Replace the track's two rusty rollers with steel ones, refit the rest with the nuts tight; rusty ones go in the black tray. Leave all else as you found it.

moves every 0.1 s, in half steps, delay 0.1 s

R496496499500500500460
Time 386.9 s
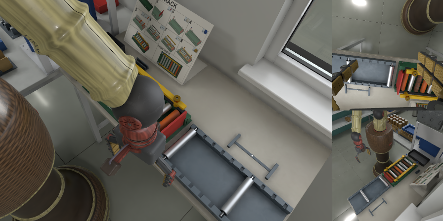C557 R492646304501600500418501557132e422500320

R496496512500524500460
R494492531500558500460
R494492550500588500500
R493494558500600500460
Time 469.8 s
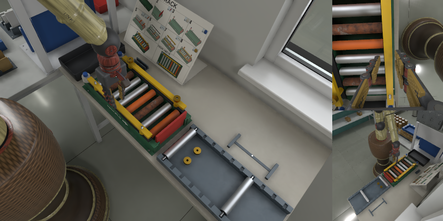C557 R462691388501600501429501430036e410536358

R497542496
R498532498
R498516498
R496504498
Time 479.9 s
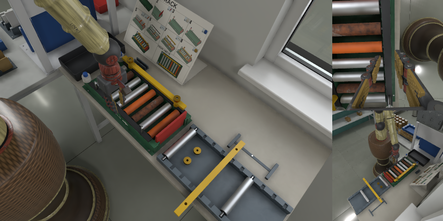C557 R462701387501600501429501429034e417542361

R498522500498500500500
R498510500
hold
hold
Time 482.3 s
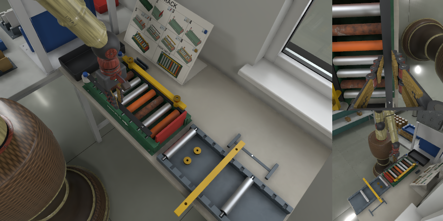C557 R462692387501600500429501429019e410536358

R532458500500516502500
R559474500500526502500
R577486498500534500500
R587494495500538498500
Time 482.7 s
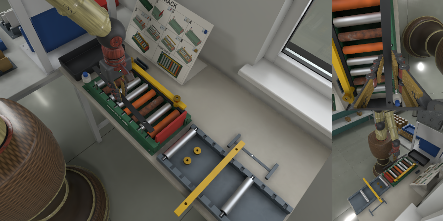C557 R469682387500600500422500437019e409534355

R588496491500540498500
R581498478500540498500
R577496468498540498500
R572496455498538498500
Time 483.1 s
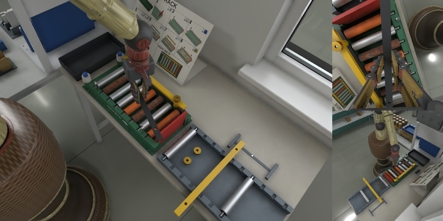C557 R487682385500600500408500462019e420538356

R569496448500538498500
R564496442500538498500
R559496437498540500500
R553496432498540500500
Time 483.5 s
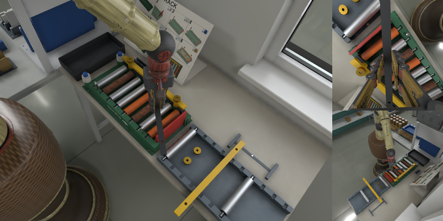C557 R504682373500600500400500493019e430543350

R553496432498540498500
R551496430498538498500
R549496430498538498500
R549496430500540498500
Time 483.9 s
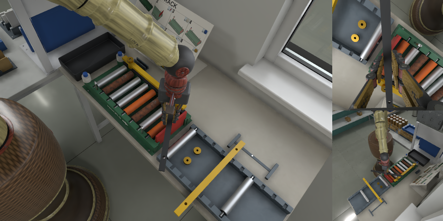C557 R514682361500600500402500518019e435546346

R549498430500540500500
R551498430498538500500
R551502430498538500500
R549514430498540498500
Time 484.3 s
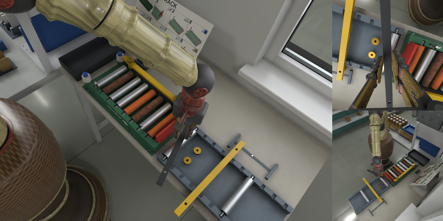C557 R525682346499600500411499545019e442550339

R547532432500538498500
R540560443500532498500
R527586459498524498500
R513596477498512498500
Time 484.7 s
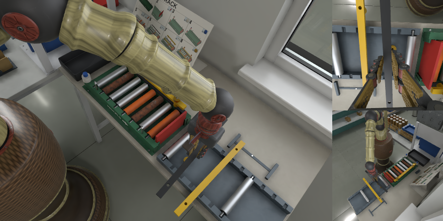C557 R535689332499600501426499567019e451559332

R501590494
R496566501
R496542501
R496518499
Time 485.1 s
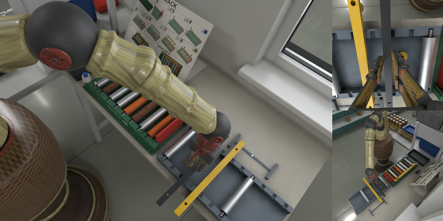C557 R538708329499600500429500571019e458570331

R494506499500500500500
hold
hold
R494508501500500500515
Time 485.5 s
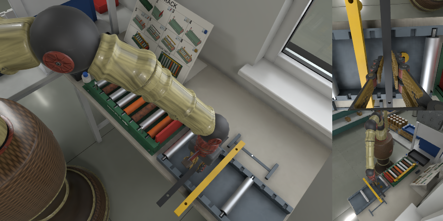C557 R538710329500600500429500571019e459572331

hold
hold
hold
hold
hold
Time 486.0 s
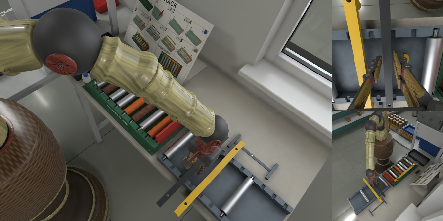C557 R538712329500600500430500571034e459572331

R496480499
R498460500
R496432503
R486410512
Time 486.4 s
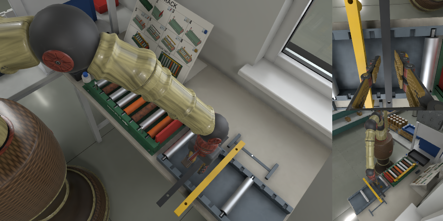C557 R538706329500600500430500571034e456568331

R476404531
R459416553
R444442571
R437468581
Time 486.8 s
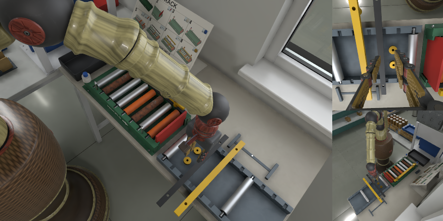C557 R533691335501600500429501571034e449558334

R432488586
R432496588
R432496588
R430496586
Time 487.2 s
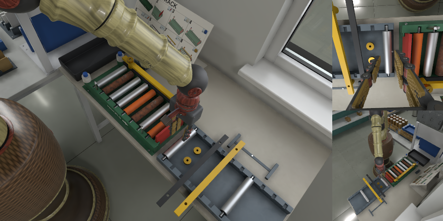C557 R518687356500600499430501571034e438549345

R430496586502500500500
R430496588
R430498588
R432500588
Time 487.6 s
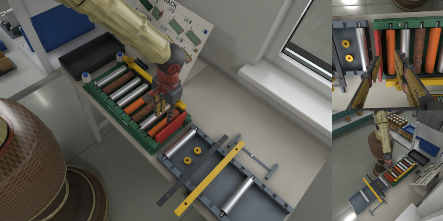C557 R506687372501600500430501571034e432546351

R437514581
R447540566
R464558544
R483560520
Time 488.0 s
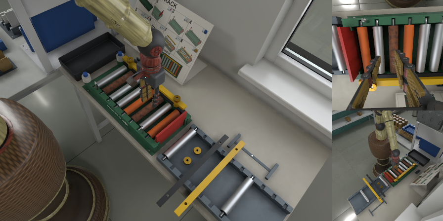C557 R493691389501600500430501571034e428545360

R494542503
R498520498
R498502498
R496498499500500498500
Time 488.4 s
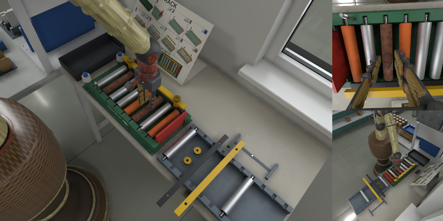C557 R492701391500600500429500571034e431550363

hold
R498496500
hold
hold
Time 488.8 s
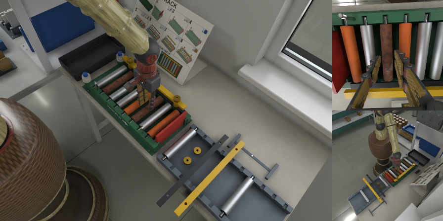C557 R491701391501600500429500571034e431550363

R496516498
R496532498
R496538498
R498526498
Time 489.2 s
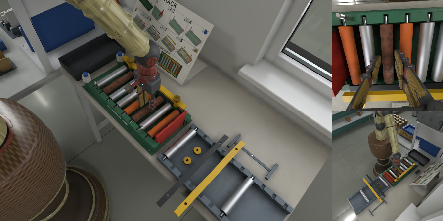C557 R491704391500600500429500571034e433553364

R496514498
hold
hold
hold
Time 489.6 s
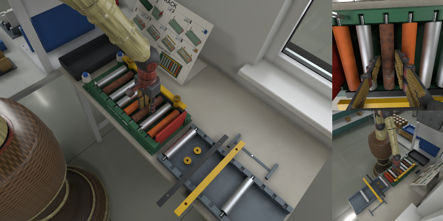C557 R492709391501600500429500571034e435555364

hold
R498496500500500500484
hold
hold
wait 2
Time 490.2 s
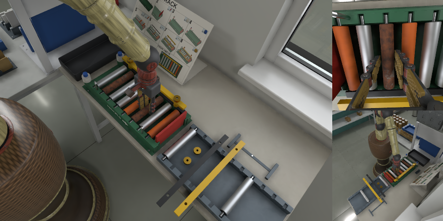C557 R492708391501600500429500571033e435555364

hold
hold
hold
hold
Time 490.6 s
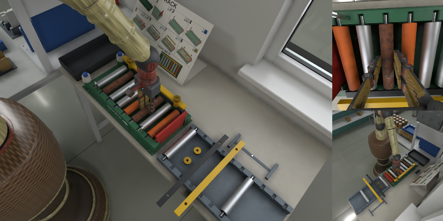C557 R491708391501600500429500571029e435555364

hold
R498494500500500502500
R498490502495500505500
R500486502491500507500
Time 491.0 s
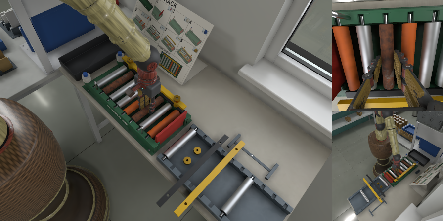C557 R492708391499600499429500571029e435555365

R500484502489500509500
R500482500489500511500
R500480500491500511500
R494484497493500509500
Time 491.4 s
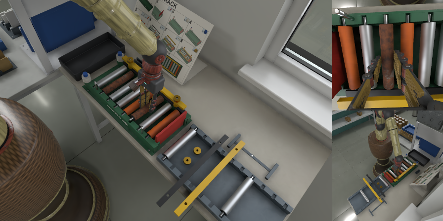C557 R492706391492599492429500571029e437556367

R489488493496500503500
R484494486
R480494483
R484488486500500500500
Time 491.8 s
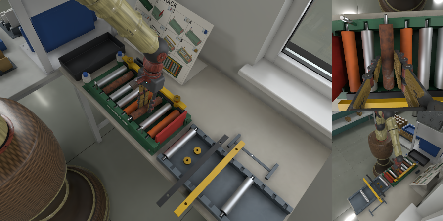C557 R490704389489599489429500571029e437556367

R489480491
R495466495
R498448500
R498428502
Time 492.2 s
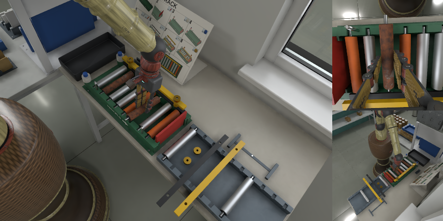C557 R488700388490599489429500571029e434553365

R494410503
R479414521
R455444555500500498500
R433476578502500498500
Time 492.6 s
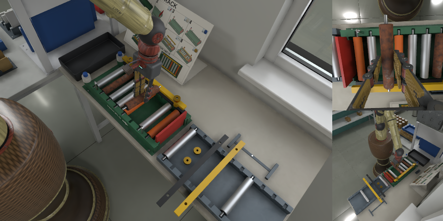C557 R486684391490599490429500571029e426544363

R426492587502500498500
R428494585504500499500
R427498583504500499500
R429496584506500497500
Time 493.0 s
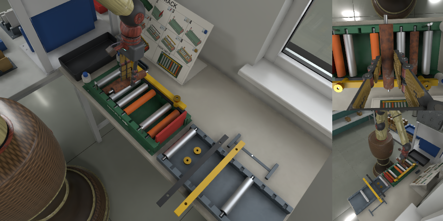C557 R471683409492599491429501571029e418541369

R429494584
R429496584504502499500
R428496585504502499500
R428496585504500497500
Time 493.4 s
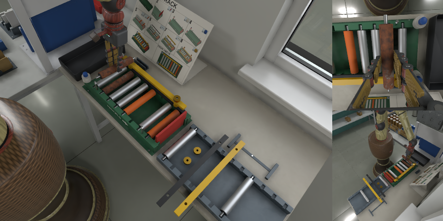C557 R455683429494600493430501571029e408541378

R430496586506500497500
R430496586
R431496584506500499500
R431496584504500497500
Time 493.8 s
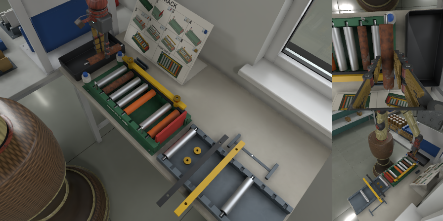C557 R442683445496600495430501571029e403541384

R431496584504500497500
R430498586504500499500
R431504584506500499500
R440522575
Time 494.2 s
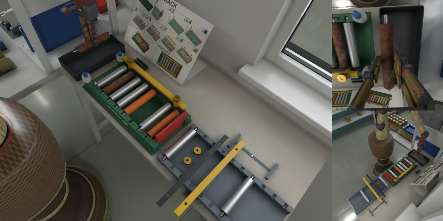C557 R427683463499600497430501571029e396544392

R452550558504500499500
R469566536
R486564516
R498542502504500501500
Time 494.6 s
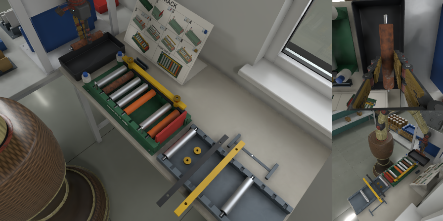C557 R418694474500600499430501571029e392551402

R501520494
hold
R502496498
hold
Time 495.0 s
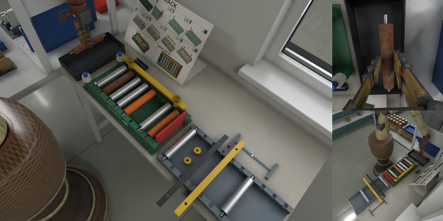C557 R418698474500600500430500571029e393554405

hold
hold
hold
hold
R501494494
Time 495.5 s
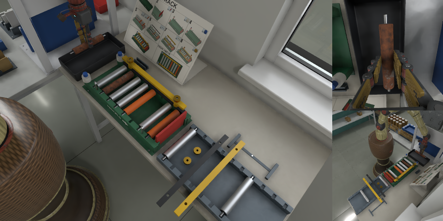C557 R418699474500600500430500571029e393554405

hold
hold
hold
R502516500
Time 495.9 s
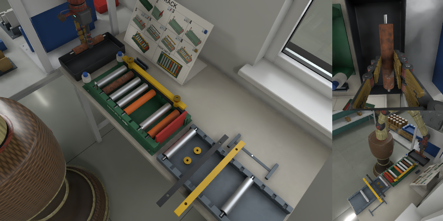C557 R418698474500600500430500571029e393554405

R501538504
R501560504
R500562502
R500552498
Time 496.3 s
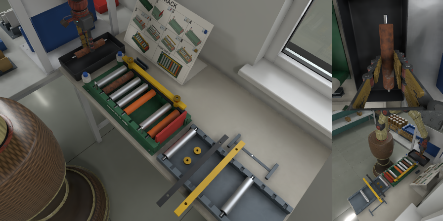C557 R418708476500600500430500571029e395559409

R501532496
R501512496
R501500496500500500500
hold
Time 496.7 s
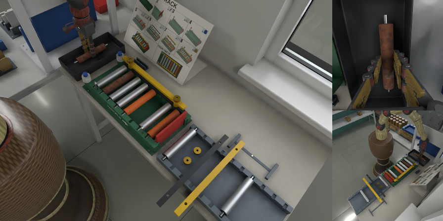C557 R418714475500600500430500571029e396564412

hold
R501502496500500500510
R501502496500500500506
hold
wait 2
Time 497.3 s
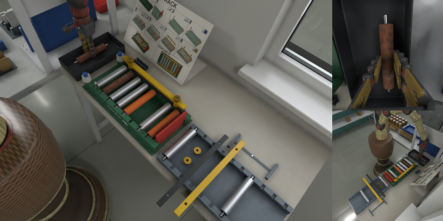C557 R418714475500600500430500571029e396565412

hold
R498492498
R499472496
R501450496
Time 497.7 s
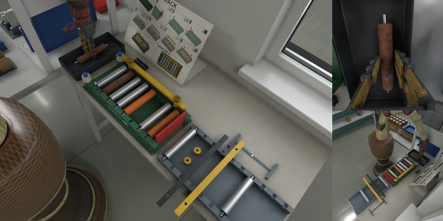C557 R418715475500600500430500571035e395564412

R502422498
R503408494
R512402483
R524410469
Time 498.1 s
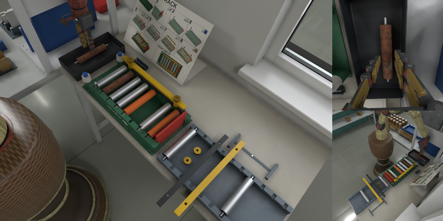C557 R418701475500600500429500571035e394556406

R541432447
R554460428
R563484417
R565492418
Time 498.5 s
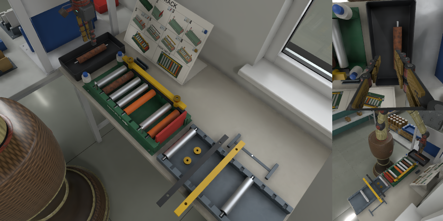C557 R426687465500600500429500571035e395546395

R565496418500500498500
R563498415
R564498413
R563496415
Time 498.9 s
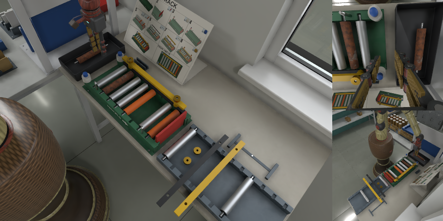C557 R439687448500600501430499571035e401542386

R563500415
R563508419
R551532432498500498500
R537554450
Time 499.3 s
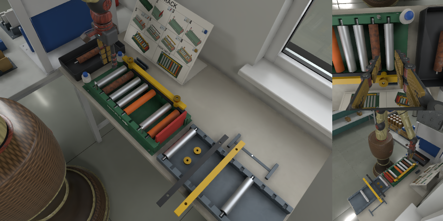C557 R454688429500600501430499571035e408541377

R520562472
R505552491
R498530498
hold
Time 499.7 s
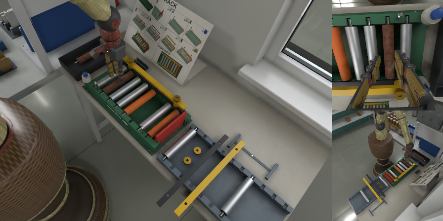C557 R458700425501600500430500571035e414547380

R498498498
hold
hold
hold
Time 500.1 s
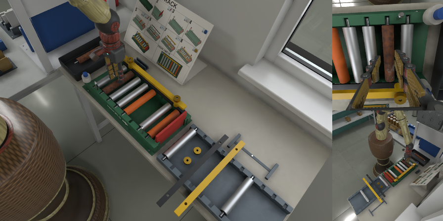C557 R458701424501600500430501571035e414547380

hold
hold
R498496500
R498498500
R498498500
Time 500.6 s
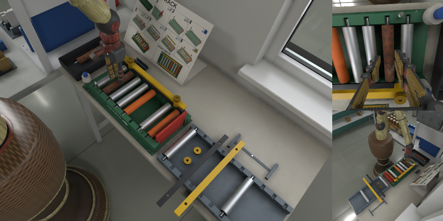C557 R458701425501600500430501571035e414547380

hold
hold
hold
R498514500
R498530502
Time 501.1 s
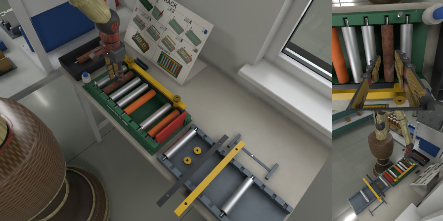C557 R458702425501600500430501571035e414548381

R498536502
R500526500502500500500
R498512498
hold
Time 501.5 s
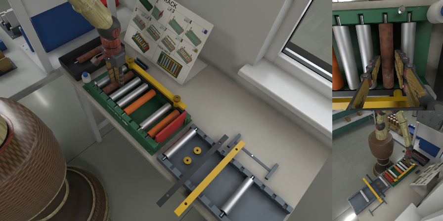C557 R457709425501600501430500571035e416552383

hold
hold
R500498498500500500483
hold
